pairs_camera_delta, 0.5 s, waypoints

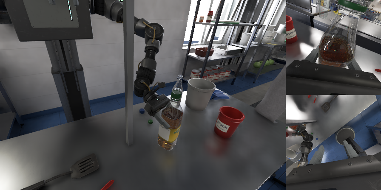R -251 -300 442, -4 85 52, -100 0 -8, 62. L 125 108 578, 63 69 -36, -71 34 -61, 75. Camera 533, 5 -85 -52

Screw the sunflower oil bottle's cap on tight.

R: position x=+0 y=-1 z=-1 rotation rx=-0.1 ry=+2.1 rz=+1.3 | L: position x=-11 y=-37 z=-12 rotation rx=-0.3 ry=+3.1 rz=+2.1 grip=-10
